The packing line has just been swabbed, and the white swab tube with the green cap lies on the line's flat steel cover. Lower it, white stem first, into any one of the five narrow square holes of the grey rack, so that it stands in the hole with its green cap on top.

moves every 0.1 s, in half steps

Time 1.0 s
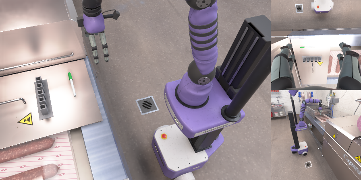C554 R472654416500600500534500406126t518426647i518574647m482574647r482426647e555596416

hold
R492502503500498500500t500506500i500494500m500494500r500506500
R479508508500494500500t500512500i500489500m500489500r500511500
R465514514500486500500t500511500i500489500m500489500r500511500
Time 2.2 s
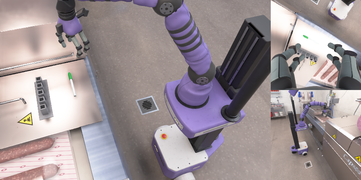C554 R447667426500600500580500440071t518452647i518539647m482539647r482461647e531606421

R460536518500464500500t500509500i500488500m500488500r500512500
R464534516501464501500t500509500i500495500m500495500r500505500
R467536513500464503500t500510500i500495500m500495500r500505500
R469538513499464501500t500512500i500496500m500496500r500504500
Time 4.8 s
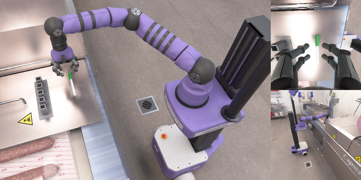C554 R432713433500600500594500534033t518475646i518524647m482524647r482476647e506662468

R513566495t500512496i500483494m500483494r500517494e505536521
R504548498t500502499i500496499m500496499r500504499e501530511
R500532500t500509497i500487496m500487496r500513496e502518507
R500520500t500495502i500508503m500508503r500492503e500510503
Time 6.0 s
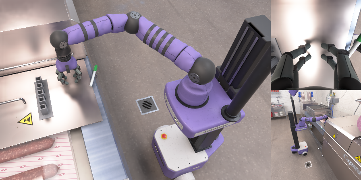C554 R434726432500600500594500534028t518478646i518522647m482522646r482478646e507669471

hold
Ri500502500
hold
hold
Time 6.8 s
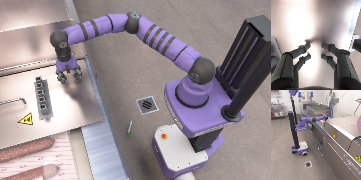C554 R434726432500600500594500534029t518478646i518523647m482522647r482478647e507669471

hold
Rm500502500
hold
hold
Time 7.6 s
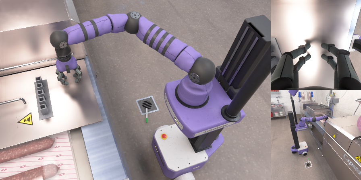C554 R434726432500600500594500534028t518478646i518522647m482524647r482477647e507669471

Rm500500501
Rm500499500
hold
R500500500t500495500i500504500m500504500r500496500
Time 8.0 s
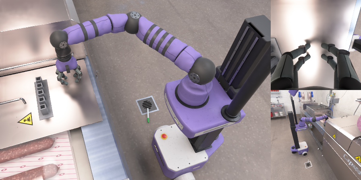C554 R434726432500600500594500534028t518478646i518522647m482523647r482475647e507669471

R500490500t500494500i500506500m500506500r500495500
R500472500i500505500m500506500r500494500
R500448500m500503500r500498500
R500432500r500501500
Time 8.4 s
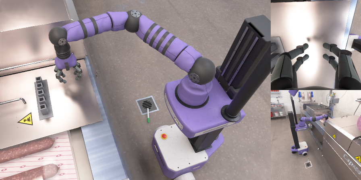C554 R434720432500600500594500534039t518472646i518528647m482529647r482470647e507665470

R500428500m500499500e502468489
R500440500
R500478500
R501508499
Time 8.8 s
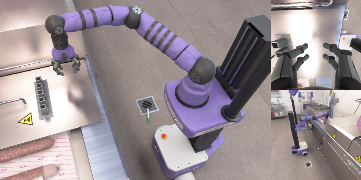C554 R434708432500600500594500534040t518472646i518528647m482528647r482472647e507660468

hold
hold
R500500500
hold
R504500501t500496500i500504500m500504500r500496500
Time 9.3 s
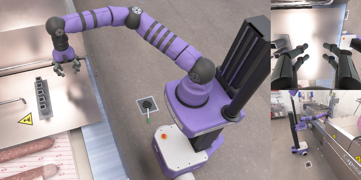C554 R434710432500600500594500534040t518472646i518528647m482528647r482472647e507660468

R517496502t500490500i500510500m500510500r500490500
R538494505t500485500i500515500m500515500r500485500
R567492509t500486500i500515500m500514500r500486500e545494552
R590490514i500510500e560492562
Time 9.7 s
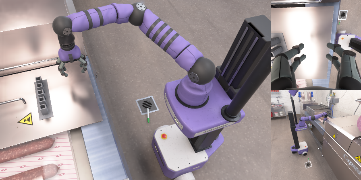C554 R442709433500600500594500534066t518458646i518541647m482541647r482459647e513659475

R601492516r500495500e568490565
R604494516e572488560
R606498517m500501500e575494557
R607502519e576498553
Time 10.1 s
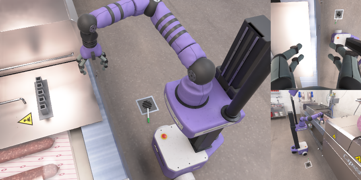C554 R465708437499600501594501534075t518455646i518545647m482545647r482455647e529657489

R601504519e576500547
R590504517e568500538
R564504512e549502526
R539502508
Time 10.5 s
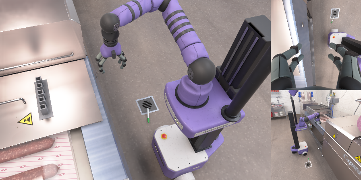C554 R484709440499600500594500534075t518454646i518545647m482545647r482455647e544657497

hold
hold
R500500500
hold
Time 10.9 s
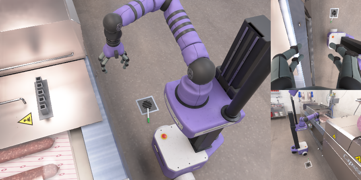C554 R486709441500600500594500534075t518454646i518545647m482545647r482455647e545657498

R502500504500502500500t500504500i500496500m500496500r500504500
R505506518500504500500t500510500i500491500m500491500r500509500
R510512531500510500500t500512500i500488500m500488500r500512500
R515516540500522500500t500512500i500488500m500488500r500512500
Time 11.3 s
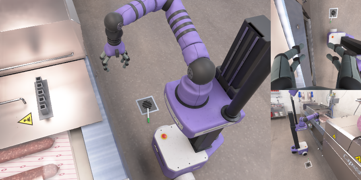C554 R487711444500600500595500530060t518463646i518538647m482538647r482462647e549658499

R516518544500530500500t500501500i500498500m500498500r500502500
R518520546500534500500t500510498i500485497m500485497r500515497e543512518
R519522547500538500500t500503500i500497500m500496500r500503500e545512516
R522524547500538500500t500507499i500490498m500490498r500510498e546510515
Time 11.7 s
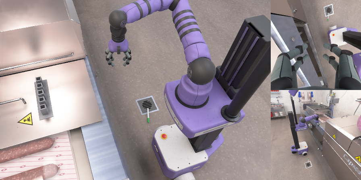C554 R491715455500600500600500504039t518472646i518527646m482526646r482473646e558660503

R522524544500536500500t500499501i500501501m500502501r500499501e546506512
R522526544500536500500t500500501e544508511
R523526543500538500500e543510509
R523526543500538500500e546510509
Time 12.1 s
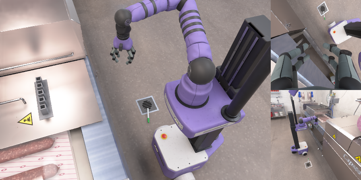C554 R496721465500600500597500475039t518472647i518527646m482527647r482473646e569662506

R525528541501538501500r500499500e543512506
R526530540500538500500
R526530540500536500500
R526530540500536500500
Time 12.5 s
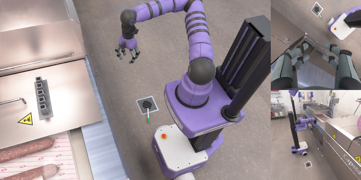C554 R502728474500600499586500449039t518472647i518527646m482528647r482472646e578664507

R527532538501538499500
R526534537501538499500e537516504
R527534535500536500500e538522502
R529536534500536500500e540518501
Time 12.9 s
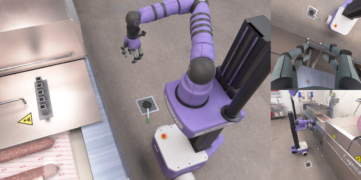C554 R508735482500600499567499426039t518472647i518527646m482528647r482472646e587668507

R527536533501538501500e538516500
R528538531501538501500e537516498
R528538531500536500500e534518498
R528538531500536500500e532518497
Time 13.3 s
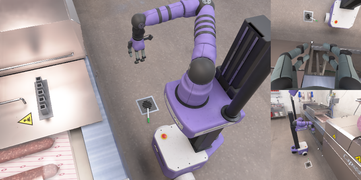C554 R514744489500600500543500410039t518472647i518527646m482528647r482472646e595672507

R530540530500538500500e531518496
R530540527500538500500e528522496
R528542525500536500500e525524496
R528544525501536499500e525526496
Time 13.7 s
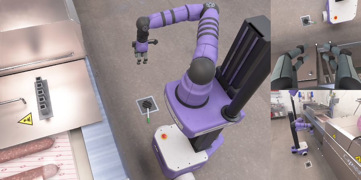C554 R521753495500600500516500401039t518472647i518527646m482528647r482472646e602676506

R528544525500538500500e524526495
R527544524500538500500e527528494
R528546523501536501500
R528548520501536501500
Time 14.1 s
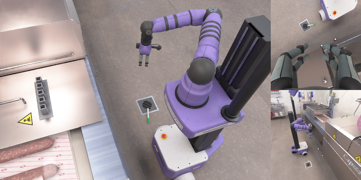C554 R527764501500600500487500401039t518472647i518527646m482528647r482472646e608683505

R526546519500538500500
R528548517500538500500
R528550517500538500500e522538490
R526552516500536500500e521546489
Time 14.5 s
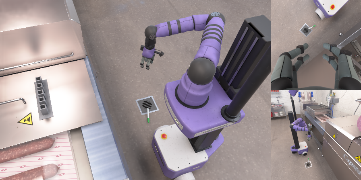C554 R533775505500600500458499409039t518472647i518527646m482528647r482472646e613689503

R525552514501536499500e518542489
R525552512501538499500
R523552510500538500500
R523554510500536500500e518540486
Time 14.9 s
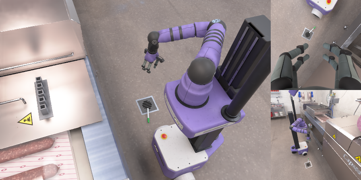C554 R539787508500600500434500425039t518472647i518527646m482528647r482472646e617698501

R522556509500536500500e516544485
R520558507501538501500e509528490
R520558505501538501500e501512496
R520558505500536500500e494508500
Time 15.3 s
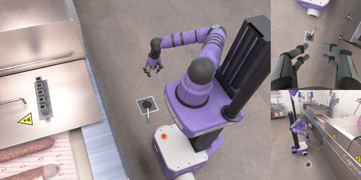C554 R543800509500600500415500447039t518472647i518527646m482528647r482472646e619704498

R519558503500536500500e494510500
R517560502500538500500e492514500
R517562499500538500500e485508505
R515562498500536500500e481508507
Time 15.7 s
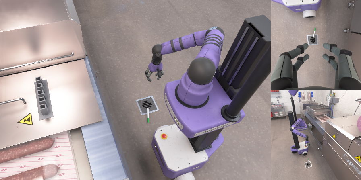C554 R547814510500600499403500474039t518472647i518527646m482528647r482472646e617707499

R515562498500534500500e485518502
R514570494501532501500e480524501
R511570494501526501500e471518506
R508554494e472512507
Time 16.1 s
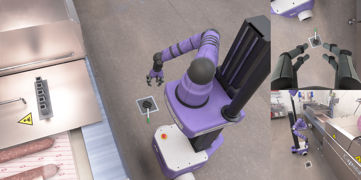C554 R550829509500600500400500498039t518472647i518527646m482528647r482472646e612711500

R507534495e485512502
R504516498500500500500
hold
hold
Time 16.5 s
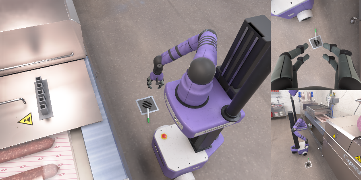C554 R551834508500600500400500499039t518472647i518527646m482528647r482472646e610712500

hold
R500500500
R500506500e499506501
R500514500e499514501
R500520500e500522500
R500524500e500526500
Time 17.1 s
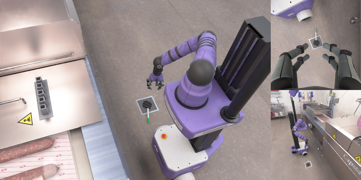C554 R551837508500600500400500499039t518472647i518527646m482528647r482472646e610715500

R500532500e500532500
R500538500e500538500
R500542500e499542499
R500548500e496544499
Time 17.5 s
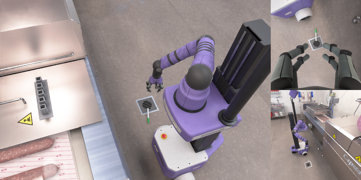C554 R551845508500600500400500499039t518472647i518527646m482528647r482472646e610724500

R500546500e496542499
R499536499e500536500
R500532500e501534501
R500538500e500540500
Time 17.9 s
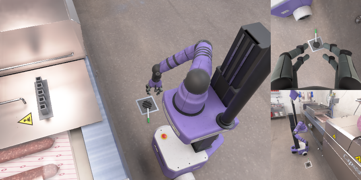C554 R551854508500600500400500499039t518472647i518527646m482528647r482472646e609732500

R500536500e500538500
R500536500e500538500
R500540500e500540500
R500540500e500540500
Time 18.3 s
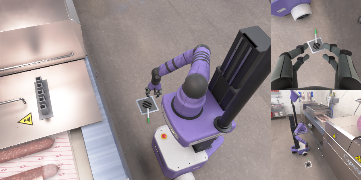C554 R551863508500600500400500499039t518472647i518527646m482528647r482472646e609741500

R500538500e500538500
R500538500e500538500
R500538500e500538500
R500536500e500538500
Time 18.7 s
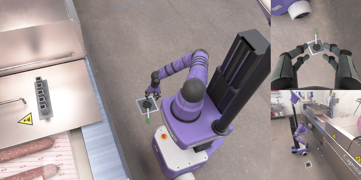C554 R551872508500600500400500499039t518472647i518527646m482528647r482472646e609750500

R500536500e500538500
R500538500e500538500
R500538500e500538500
R500538500e500538500
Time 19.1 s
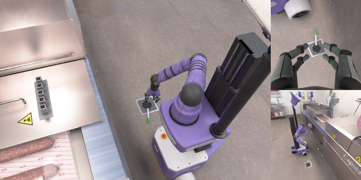C554 R551880508500600500400500499039t518472647i518527646m482528647r482472646e609758500

R500538500e500538500
R500538500e500538500
R500536500e500538500
R500538500e500538500
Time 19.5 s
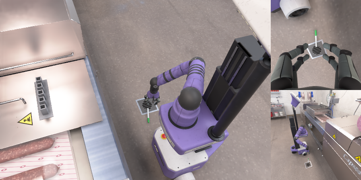C554 R551889508500600500400500499039t518472647i518527646m482528647r482472646e609767500

R500538500e500538500
R500536500e500538500
R500536500e500538500
R500536500e500536500
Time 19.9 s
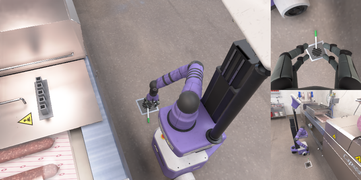C554 R551897508500600500400500499039t518472647i518527646m482528647r482472646e609775500

R500536500e500536500
R500536500e500536500
R501536499e500536500
R500534500e500534500
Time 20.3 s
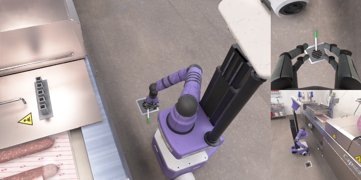C554 R551906508500600500400500499039t518472647i518527646m482528647r482472646e609784500

R500532500e500534500
R500532500e500534500
R500534500e500536500
R500536500e499536501
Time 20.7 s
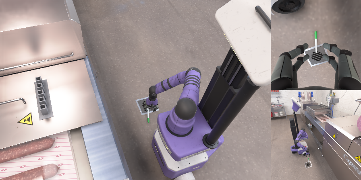C554 R551913508500600500400500499039t518472647i518527646m482528647r482472646e609791500

R500538500e500538500
R500536500e500538500
R500536500e500538500
R500538500e500538500
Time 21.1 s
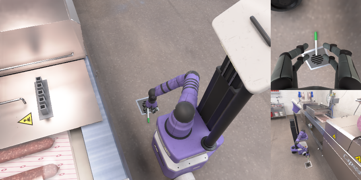C554 R551922508500600500400500499039t518472647i518527646m482528647r482472646e609800500

R500538500e500538500
R500538500e500538500
R500534500e501536501
R500528500e504534501
